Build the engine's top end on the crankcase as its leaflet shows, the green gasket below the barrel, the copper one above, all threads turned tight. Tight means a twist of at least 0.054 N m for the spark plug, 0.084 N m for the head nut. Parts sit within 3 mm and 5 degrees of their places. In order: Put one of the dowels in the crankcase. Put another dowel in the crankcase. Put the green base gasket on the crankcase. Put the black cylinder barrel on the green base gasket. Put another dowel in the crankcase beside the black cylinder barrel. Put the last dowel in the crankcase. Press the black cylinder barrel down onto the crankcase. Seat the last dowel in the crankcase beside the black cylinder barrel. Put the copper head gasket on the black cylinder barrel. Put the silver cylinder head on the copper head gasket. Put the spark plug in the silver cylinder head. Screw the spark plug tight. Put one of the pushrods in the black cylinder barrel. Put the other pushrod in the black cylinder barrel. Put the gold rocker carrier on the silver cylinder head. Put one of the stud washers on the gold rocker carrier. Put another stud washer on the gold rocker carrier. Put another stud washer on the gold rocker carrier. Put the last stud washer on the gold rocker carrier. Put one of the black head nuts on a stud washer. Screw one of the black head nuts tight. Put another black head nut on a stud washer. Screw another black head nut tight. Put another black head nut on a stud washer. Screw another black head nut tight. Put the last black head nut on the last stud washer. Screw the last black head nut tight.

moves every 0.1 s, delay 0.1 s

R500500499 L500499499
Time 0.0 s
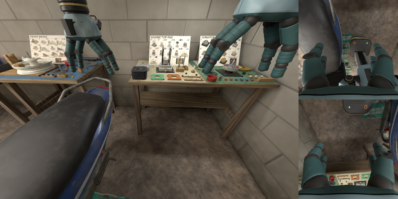C536 R546518306500600500401500517112t519434631i519566631m481566631r481434631e579494244 L453527332500600500599500483112t519566631i519434631m481434631r481566631e413500273 E510537

R500499499
R500496499e500497501 L500496499e501497501
R500492499e500493501 L500492499e500493501
R500488499e500488501 L500488498e500488501
R500484499e500484500 L500484498e500484501
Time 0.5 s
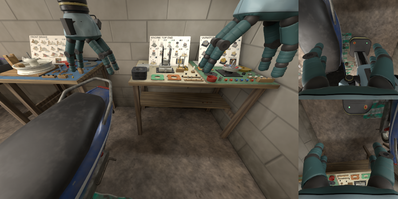C536 R546517306500600500401500517112t519434631i519566631m481566631r481434631e579494244 L453527332500600500599500483112t519566631i519434631m481434631r481566631e413500273 E510537

R500480499e500480500 L501480499e501480500
R501476498e500476501 L501475499e501476501
R501472498e499474501 L501471499e502473501
R501468498e498473502 L500468499e503472501
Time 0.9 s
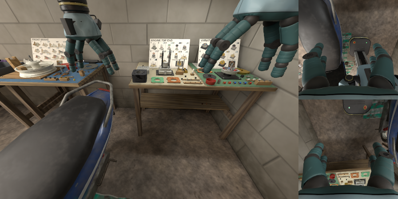C536 R546517306500600500401500517112t519434631i519566631m481566631r481434631e579495244 L453527332500600500599500483112t519566631i519434631m481434631r481566631e413501273 E510537

R500467499e497473503 L500467499e503472501
R500469499e498473502 L500470499e502473501
R500471499e499473502 L500471499e501473501
R500472499e500473501 L500472499e500473501
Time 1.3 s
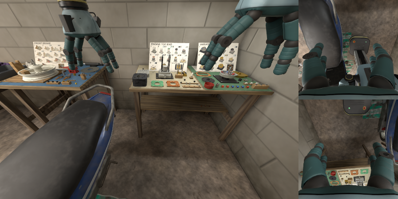C536 R546516306500600500401500517112t519434631i519566631m481566631r481434631e578495245 L453525332500600500599500483112t519566631i519434631m481434631r481566631e414501273 E510537

R500472499e500473501 L500472498e500473501
R500472499e500473501 L500472498e501473501
R500473499e500473501 L500473499e500473501
R500473499e500473501 L500472499e501472501
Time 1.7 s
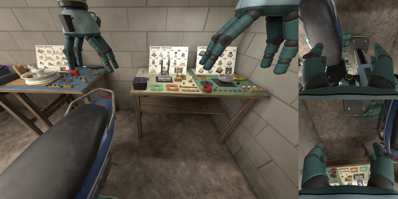C536 R546516306500600500401500517112t519434631i519566631m481566631r481434631e578495245 L453525332500600500599500483112t519566631i519434631m481434631r481566631e414501273 E510537

R500472498e500472501 L501471499e501472501
R501472498e500472500 L501472499e501472501
R501471498e500472501 L501471498e501472501
R501472499e500472501 L500472498e500472501
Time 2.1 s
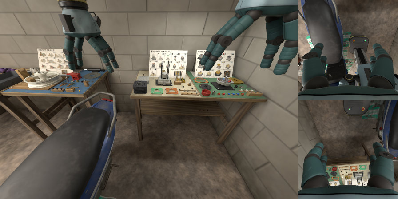C536 R546516306500600500401500517112t519434631i519566631m481566631r481434631e578495245 L453525332500600500599500483112t519566631i519434631m481434631r481566631e414501273 E510537

R500471499e499472501 L500471499e501472501
R500472499e500472501 L500472499e501472501
R500472499e500472501 L500472499e500472501
R500472498e500472501 L500471499e500472501
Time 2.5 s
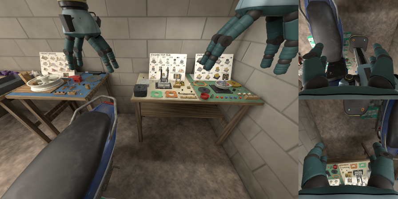C536 R546516306500600500401500517112t519434631i519566631m481566631r481434631e578495245 L453525332500600500599500483112t519566631i519434631m481434631r481566631e414501273 E510537

R500472498e500472501 L500471498e500472501
R500471498e499472501 L500471498e501472501
R500472499e500473501 L500472498e501472501
R500473499e500473501 L500473499e501473501
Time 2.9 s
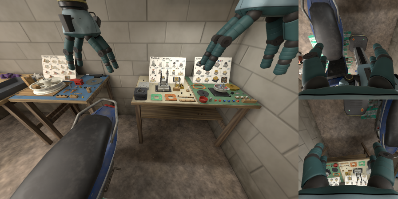C536 R546516306500600500401500517112t519434631i519566631m481566631r481434631e578495244 L453525332500600500599500483112t519566631i519434631m481434631r481566631e414501273 E510537

R500472499e500473501 L500472499e501473501
R501473499e500473501 L501473499e501473501
R501472498e500473501 L501472499e501473501
R501472498e500473501 L501472498e501473501
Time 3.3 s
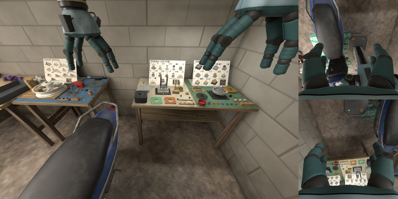C536 R546516306500600500401500517112t519434631i519566631m481566631r481434631e578495244 L453525332500600500599500483112t519566631i519434631m481434631r481566631e414501273 E510537

R500472498e499473501 L500472498e501473501
R500472499e499473501 L500472498e501473501
R500473499e500473501 L500473499e500473501
R500473499e500473501 L500472499e500472501
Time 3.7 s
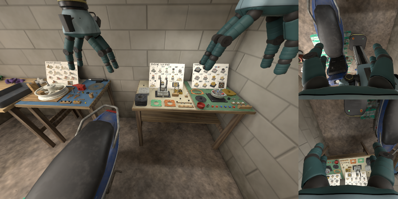C536 R546516306500600500401500517112t519434631i519566631m481566631r481434631e578495244 L453525332500600500599500483112t519566631i519434631m481434631r481566631e414501273 E510537

R500473498e500472501 L500472499e500472501
R500472498e500472501 L500472498e501472501
R501472498e500472501 L500472498e501472501
R501472498e500473501 L500472498e501472501
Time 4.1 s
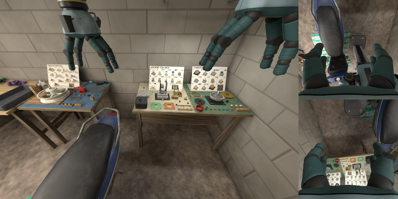C536 R546516306500600500401500517112t519434631i519566631m481566631r481434631e578495244 L453525332500600500599500483112t519566631i519434631m481434631r481566631e414501273 E510537

R500472499e500473501 L500472499e501473501
R500474499e500473501 L501474499e500473501
R500477499e501473500 L501477499e499474501
R500481498e502476499 L500481498e498477500
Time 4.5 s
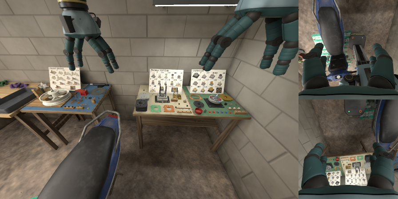C536 R546516306500600500401500517112t519434631i519566631m481566631r481434631e578495244 L453526332500600500599500483112t519566631i519434631m481434631r481566631e414501273 E510537

R500485498e502482500 L500485498e499483500
R500490498e501489501 L500489498e500489501
hold
R501497499
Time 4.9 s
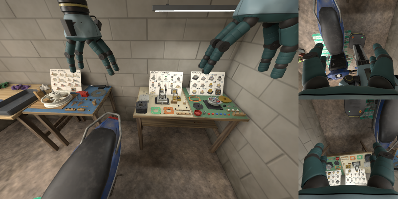C536 R546518306500600500401500517112t519434631i519566631m481566631r481434631e579494244 L453527332500600500599500483112t519566631i519434631m481434631r481566631e413500273 E510537

hold
hold
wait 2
R500500500501500500500
R501501504503500500500
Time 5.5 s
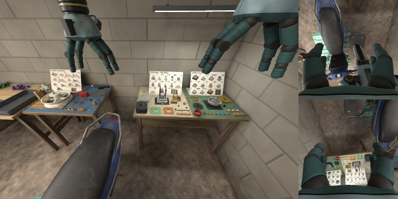C536 R546518306500600500401500517112t519434631i519566631m481566631r481434631e579494244 L453527332500600500599500483112t519566631i519434631m481434631r481566631e413500273 E510537

R503503510507500500500
R505505517511500500500
R507506525516500500500
R509506532521499499500
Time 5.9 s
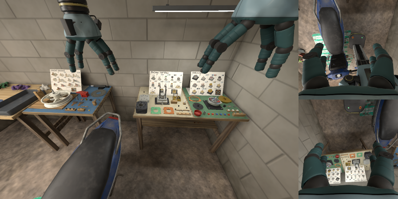C536 R547519309500600506401499517112t519434631i519566631m481566631r481434631e580494244 L453527332500600500599500483112t519566631i519434631m481434631r481566631e413500273 E510537

R511505539526497499500
R511502544530495499500e516505491
R510498548535493498500
R507491550539490497500
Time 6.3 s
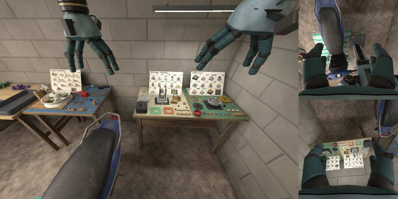C536 R550521322500595531401496514112t519434631i519566631m481566631r481434631e585496242 L453527332500600500599499483112t519566631i519434631m481434631r481566631e413500273 E510537

R502483549543485497500
R494475545546480496500
R487468538548477495500
R485462534550478497500
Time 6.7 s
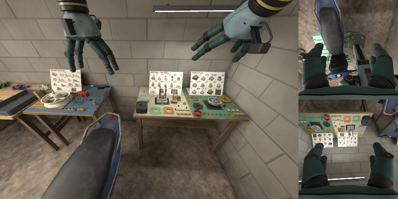C536 R551516340496572569400497498112t519434631i519566631m481566631r481434631e592499239 L453527332501600500599499483112t519566631i519434631m481434631r481566631e413500273 E510537

R482460527550478499500
R478462517547476501500e527522500
R472470503542472502500e527525504
R466482489536468501500e527527506
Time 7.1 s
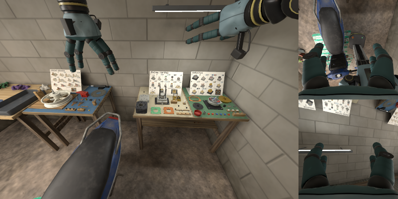C536 R546503352477527594404507475112t519434631i519566631m481566631r481434631e600504237 L453527332500600500599500483112t519566631i519434631m481434631r481566631e413500273 E510537

R461497475529463499500e525528505
R456515460522458494500e524529505
R456536448514455489500e523530504
R460558439506454483500e521530503
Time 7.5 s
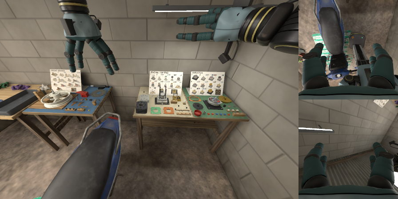C536 R533499346443495582419522446112t519434631i519566631m481566631r481434631e608512239 L453527332500600500599500483112t519566631i519434631m481434631r481566631e413500273 E510537

R469577433499456477500e520531502
R482592432493459471500e518529500
R498604433488464465500e515527499
R514610438485470460500e513525498
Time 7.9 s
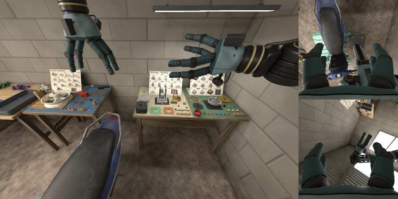C536 R521521325411508546460538416112t519434631i519566631m481566631r481434631e615522239 L453527332500600500599499483112t519566631i519434631m481434631r481566631e413500273 E510537

R530611444483477456500e511524497
R544606452482484454500e510522496
R556598460483490453500e508520496
R564587468484496453500e507518496
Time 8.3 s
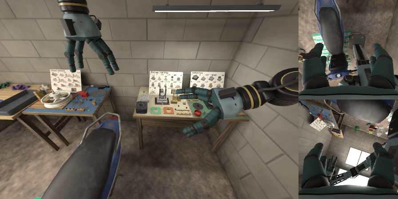C536 R528557306416553514503530405112t519434631i519566631m481566631r481434631e620532236 L453527332500600500599500483112t519566631i519434631m481434631r481566631e413500273 E510537

R567574474487501454500e505514496
R568561480489505457500e504513497
R565549484492508460500e504512496
R561537488494509464500e503510497
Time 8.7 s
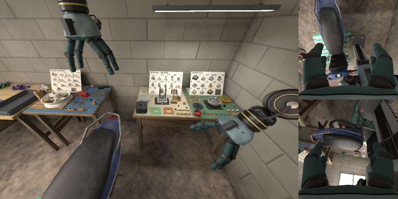C536 R550584296451587502514510402112t519434631i519566631m481566631r481434631e622538234 L453527332500600500599500483112t519566631i519434631m481434631r481566631e413500273 E510537

R554528490496509468500e502508498
R546519492498509473500
R536513494499508478500
R526508495500506484500
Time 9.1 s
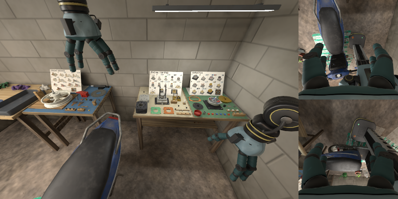C536 R569596293485599500506501400112t519434631i519566631m481566631r481434631e623542232 L453527332500600500599500483112t519566631i519434631m481434631r481566631e413500273 E510537

R517504497500504489500
hold
hold
R500500499
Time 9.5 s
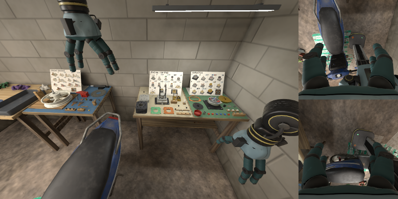C536 R577598292499600500500500400112t519434631i519566631m481566631r481434631e624543231 L453527332500600500599500483112t519566631i519434631m481434631r481566631e413500273 E510537

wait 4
R499499498
hold
R499499498
R499499498
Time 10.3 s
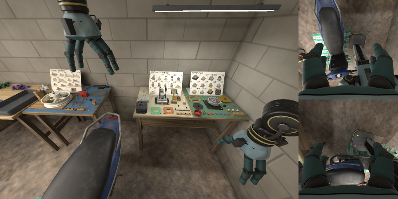C536 R577598292500600500500500400112t519434631i519566631m481566631r481434631e624543231 L453527332500600500599500483112t519566631i519434631m481434631r481566631e413500273 E510537

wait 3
L498510496500494500500e492504500
L496522493500488500500e482509501
L494537489500479500500e471518502
L492548487500473500500e464527505
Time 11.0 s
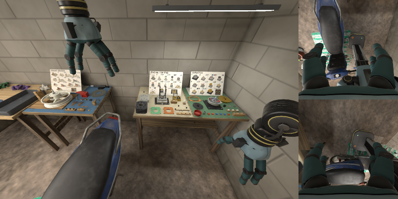C536 R577598292500600500500500400112t519434631i519566631m481566631r481434631e623543231 L453530331500600500599500489112t519566631i519434631m481434631r481566631e410501273 E510537

L491556485500468500500e461535507
L491561484500465500500e461540508
L491563483500464500500e463544508
L492564482501463500500e466546507
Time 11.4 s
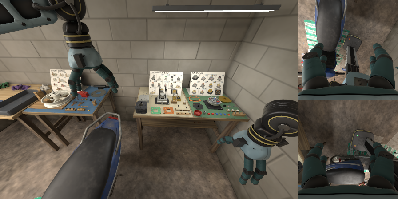C536 R577598292500600500500500400112t519434631i519566631m481566631r481434631e624543231 L450547327500600500597500522112t519566631i519434631m481434631r481566631e398511275 E510537

L492564482500463500500e469547505
L491564482500463500500
L491564482500463500500
L491564482500464500500e480538495
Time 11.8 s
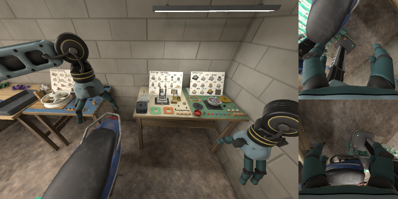C536 R577598292500600500500500400112t519434631i519566631m481566631r481434631e624543231 L448569322500600500580500560112t519566631i519434631m481434631r481566631e388526276 E510537

L492560483500466499500e483537495
L493554485500469499500e486535495
L494543488500475500500e489527495
L496533490500481500500e494520497
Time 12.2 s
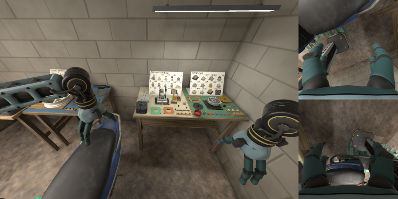C536 R577598292500600500500500400112t519434631i519566631m481566631r481434631e624543231 L445589317500600501550499587112t519566631i519434631m481434631r481566631e381538275 E510537

L498519493500488500500
L499509496
hold
hold
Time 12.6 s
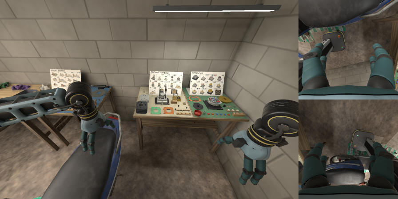C536 R577598292500600500500500400112t519434631i519566631m481566631r481434631e624543231 L444598315500600500534500594112t519566631i519434631m481434631r481566631e380544274 E510537

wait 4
L499499498
hold
hold
hold
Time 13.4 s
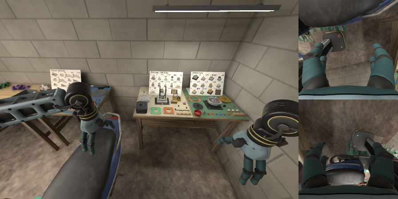C536 R577598292500600500500500400112t519434631i519566631m481566631r481434631e624543231 L444598315500600500534500594112t519566631i519434631m481434631r481566631e379544273 E510537

hold
B502500500
B507499501
B512498501
B516498501
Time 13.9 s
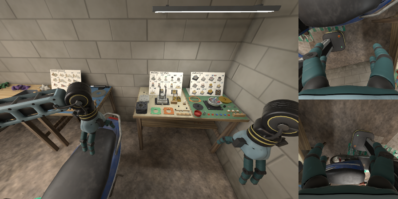C536 R577598292500600500500500400112t519434631i519566631m481566631r481434631e624543232 L444598315500600500534499594112t519566631i519434631m481434631r481566631e380544274 E510537

B521498502
B526497503
B530496503
B533496503
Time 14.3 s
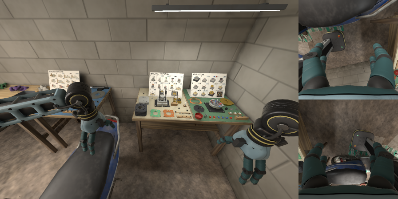C536 R577598292500600500500500400112t519434631i519566631m481566631r481434631e623543230 L444598315500600500534500594112t519566631i519434631m481434631r481566631e379544273 E510537

B537496503
B542495504
B546495504
B548495504
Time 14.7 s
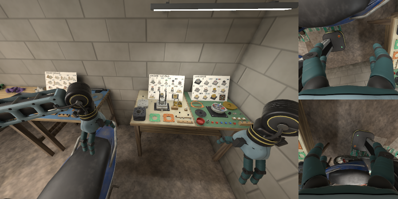C536 R577598292500600500500500400112t519434631i519566631m481566631r481434631e623543229 L444598315500600500534500594112t519566631i519434631m481434631r481566631e379544272 E510537

B551494505
B554494505
B556493505
B558493505
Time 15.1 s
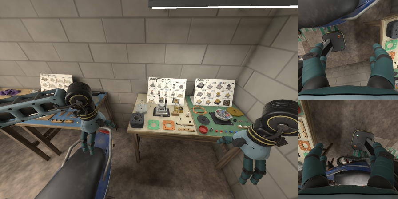C536 R577598292500600500500500400112t519434631i519566631m481566631r481434631e623543229 L444598315500600500534500594112t519566631i519434631m481434631r481566631e379544271 E510537

B560493506
B561493506
B562493506
B562493505
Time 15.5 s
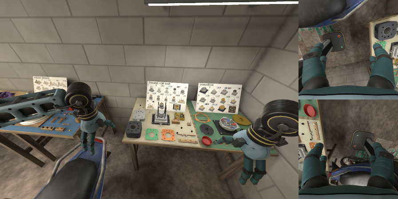C536 R577598292500600500500500400112t519434631i519566631m481566631r481434631e623543228 L444598315500600500534500594112t519566631i519434631m481434631r481566631e379544270 E510537

B562493505
B562493506
B562493506
B561493506
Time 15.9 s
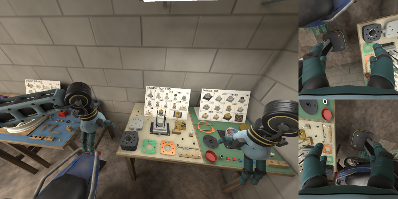C536 R577598292500600500500500400112t519434631i519566631m481566631r481434631e623543228 L444598315500600500534500594112t519566631i519434631m481434631r481566631e378544270 E510537

B559493505
B557493505
L500499498 B555494505
B553494505
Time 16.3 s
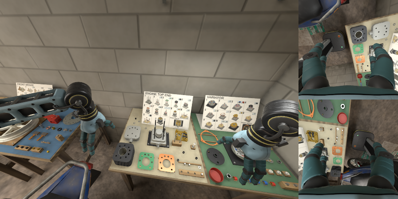C536 R577598292500600500500500400112t519434631i519566631m481566631r481434631e623543227 L444598314500600500534500594112t519566631i519434631m481434631r481566631e378544270 E510537

B551494505
B548495505
B544495504
B540495503
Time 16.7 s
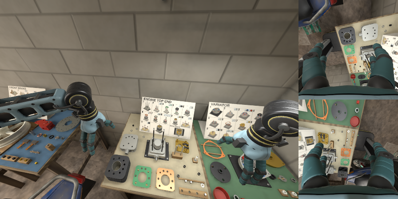C536 R577598292500600500500500400112t519434631i519566631m481566631r481434631e623543228 L444598314500600500534500594112t519566631i519434631m481434631r481566631e379544271 E510537

B537496503
B533496503
B528496503
B524497502
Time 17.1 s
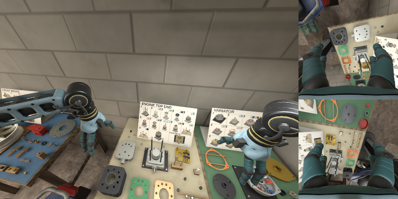C536 R577598291500600500500500400112t519434631i519566631m481566631r481434631e623543229 L444598314500600500534500594112t519566631i519434631m481434631r481566631e379544271 E510537

B520498502
B515499502
B510499501
B505499500
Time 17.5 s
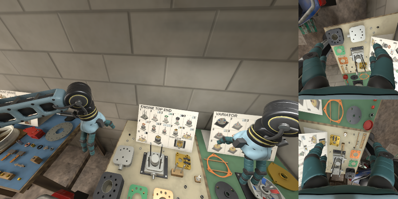C536 R577598291500600500500500400112t519434631i519566631m481566631r481434631e623543230 L444598314500600500534500594112t519566631i519434631m481434631r481566631e379544272 E510537

hold
hold
hold
hold
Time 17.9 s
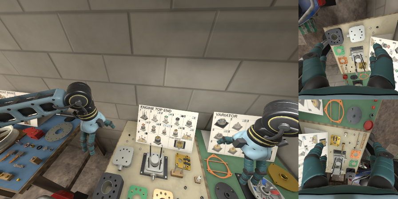C536 R577598292500600500500500400112t519434631i519566631m481566631r481434631e624543231 L444598315500600500534500594112t519566631i519434631m481434631r481566631e379544274 E510537

hold
E495508
E481528
E466551
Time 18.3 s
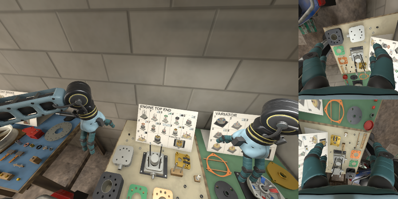C537 R576598293500600500501500400112t519434631i519566631m481566631r481434631e624542232 L443597314500600500533500594112t519566631i519434631m481434631r481566631e379543272 E509538

E460560
E469547
hold
hold
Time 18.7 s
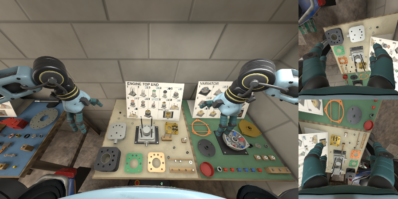C550 R566593306500600500516500401112t519434631i519566631m481566631r481434631e622538254 L431593308500600500519500598112t519566631i519434631m481434631r481566631e374539257 E501550

hold
hold
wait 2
R498510492500501500500t500503500i500497500m500497500r500504500 L492506499
R497523486t500512500i500488500m500488500r500512500 L483514499
